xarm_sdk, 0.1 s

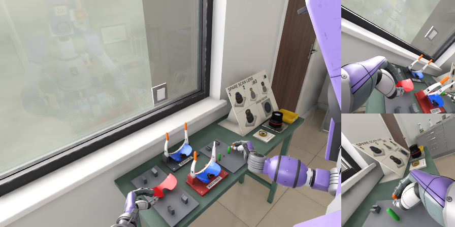R 458 -442 36, 87 -16 -46, -18 -98 0, 5, tips 15 36 124, 23 55 125, 6 56 125, -10 40 65. L 536 82 116, -17 -89 -42, -98 19 0, 16, tips 15 -31 124, 23 -62 125, 6 -62 125, -10 -40 66. Base. Camera 137 398 759, 57 -64 -51, -77 -64 -6
right.set_servo_cartesian([458.1, -442.0, 35.9, 180.0, -62.6, -10.4])
right.set_gripper_position(41)
right.move_thumb(15.0, 35.9, 123.9)
right.move_index(23.5, 55.0, 125.0)
right.move_middle(6.5, 56.2, 125.1)
right.move_ring(-9.8, 40.3, 65.5)
left.set_servo_cartesian([536.1, 82.3, 115.9, 179.9, -64.9, -101.0])
left.set_gripper_position(140)
left.move_thumb(14.7, -31.3, 124.2)
left.move_index(23.2, -62.3, 125.0)
left.move_middle(6.1, -61.9, 124.8)
left.move_ring(-9.8, -39.8, 66.3)
base.move(0.0, 0.0, 0.0)

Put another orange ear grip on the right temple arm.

right.set_servo_cartesian([458.4, -441.6, 42.9, 180.0, -62.6, -10.3])
right.set_gripper_position(0)
right.move_thumb(17.0, 56.0, 116.3)
right.move_index(21.4, 46.0, 121.1)
right.move_middle(5.6, 47.4, 120.3)
right.move_ring(-9.8, 40.3, 63.0)
left.set_servo_cartesian([536.0, 82.3, 116.1, 179.9, -64.8, -101.0])
left.set_gripper_position(142)
left.move_thumb(14.7, -31.4, 124.2)
left.move_middle(6.0, -61.5, 124.8)
left.move_ring(-9.8, -39.8, 65.9)
base.move(0.0, 0.1, 0.0)
